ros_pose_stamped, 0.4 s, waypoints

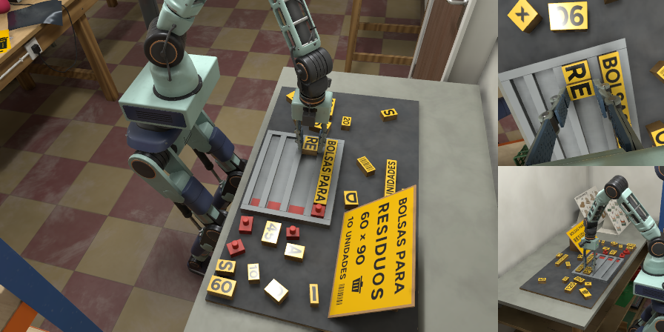R 447 -58 64, 0 8 -100, 100 1 0, 43. Base. Camera 558 -835 869, -24 61 -75, 96 28 -8
pose: {position: {x: 0.4468, y: -0.0577, z: 0.0642}, orientation: {x: -0.704, y: -0.709, z: -0.029, w: 0.030}}
gripper: {position: 0.0426}
base: {forward: 0.0000, left: 0.0000, turn_left: 0.000}

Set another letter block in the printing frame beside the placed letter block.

pose: {position: {x: 0.4469, y: -0.0567, z: 0.0570}, orientation: {x: -0.704, y: -0.709, z: -0.029, w: 0.030}}
gripper: {position: 0.0338}
base: {forward: -0.0001, left: -0.0001, turn_left: 0.000}
